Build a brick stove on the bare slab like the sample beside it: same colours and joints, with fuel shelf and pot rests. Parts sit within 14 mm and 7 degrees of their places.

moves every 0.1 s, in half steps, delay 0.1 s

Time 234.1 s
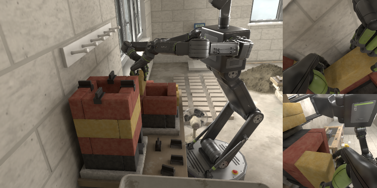C526 R488619579492571430599498487047t515505624i516590626m507543567r490541558l478540553e528592653 L485617551501600502599499486046t514495625i514413626m506456567r490459558l478459552e560560489

R503490500t500502501m500500505r500500503 L503490500m500500505r500501505
R503472500501500501500m500501504r500500502l500500503 L503472500t500498500m500500504r500500504l500500502
R507458504501502501500t500501500r500500502l500500502 L503456503500502500500r500500502l500500502
R516454512501508501500r500500502l500500502 L506452514499508501500r500500502
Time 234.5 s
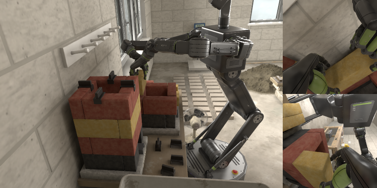C526 R488615579491571431599499486044t515506625i515587626m507544573r490541563l478540557e528591653 L485614551501600502599499486044t515494625i515413626m506456573r490459564l478460556e560559489

R525460518504516501500r500500502 L506460522497516503500l500500502
R529474519506524500500m500500501 L504474525494524503500
R530484514507530498500r500499501l500499501e520500557 L500484527493530502500r500500501
R530486512507534498500r500499501e522498556 L498490526493534502500l501500501
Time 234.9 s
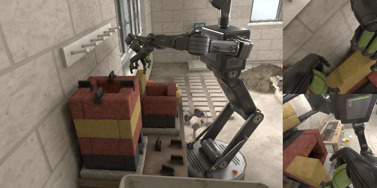C526 R493609583481574435596500472044t515507624i515587626m507544574r490541565l478540559e530590662 L486607556500600499596500472044t515494625i515413626m506456574r490459565l478460559e560556490

R532488510507534498500e522496550 L499490524494534503500
R531490507506530497500e523496546 L502490524496532504500
R529490507504526496500 L506492522496526504500
R523490508503520497500 L506492520497518503500
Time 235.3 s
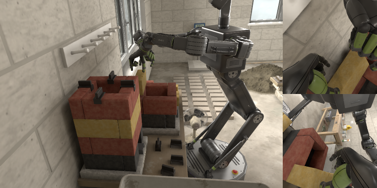C526 R498607586468577445586500450044t515507624i515587626m507544574r490540566l478539560e536590674 L485605561497600495586500449044t515494625i515413626m506456574r490459566l479461559e558557493

R516492507503510500500 L506492514499512501500
R509496503501504499500
hold
L503498497
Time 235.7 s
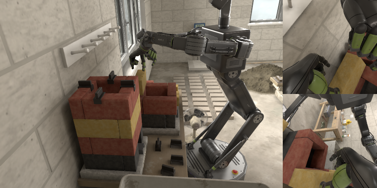C526 R500606587465578449582500443044t515507624i515587626m507544574r490540566l478539560e538589679 L486604564496600494582500443044t515494625i515413626m506456574r490459566l479461559e557558495

hold
B498499497
B492495485
B483490468
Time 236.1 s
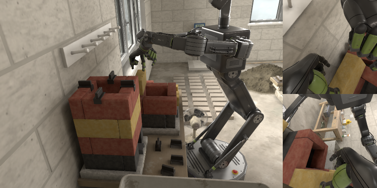C526 R501606588465578449582500443044t515507624i515587626m507544574r490540566l478539560e539589679 L486604565496600494582500442044t515494625i515413626m506456574r490459566l479461559e557558495

B475486453
B469482442
B465480436
B465481435
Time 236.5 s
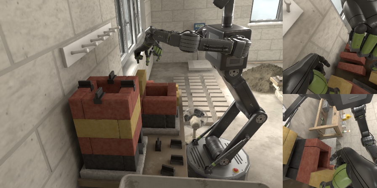C526 R513606616457578455572500431044t515507624i515587626m507544574r490540566l478539560e561589698 L495604595495600495572500431044t515494625i515413626m506456574r490459566l479461559e555557512

B468483440
B474486450
B481489464
B490494482
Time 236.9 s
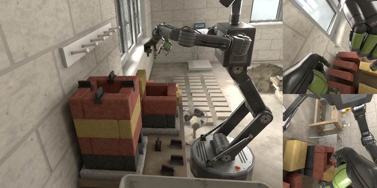C526 R532606644450578463560500420044t515507624i515587626m507544574r490540566l478539560e594589717 L511604627494600495559500419044t515494625i515413626m506456574r490459566l479461559e555558536

hold
hold
hold
hold
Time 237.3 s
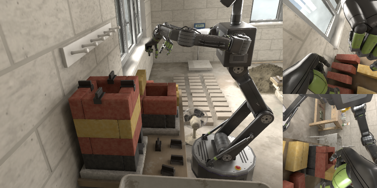C526 R533606646450578464558500419044t515507624i515587626m507544574r490540566l478539560e600589719 L511604629494600496558500418044t515494625i515413626m506456574r490459566l479461559e556558540

hold
hold
hold
hold
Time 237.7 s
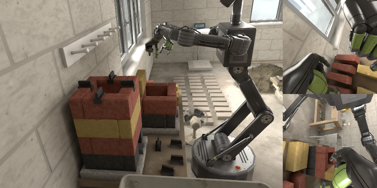C526 R534606647449578464558500419044t515507624i515587626m507544574r490540566l478539560e601589720 L512604630494600496558500418044t515494625i515413626m506456574r490459566l479461559e556557540

hold
R503500497 L503502497
R508514500500504500500t500502500i500498500 L509516503500504500500t500498500i500503500
R514534502501508499500t500507500i500493500m500500498r500501498l501501498 L513532509499508501500t500493500i500508500m500500498r500500498l500500499
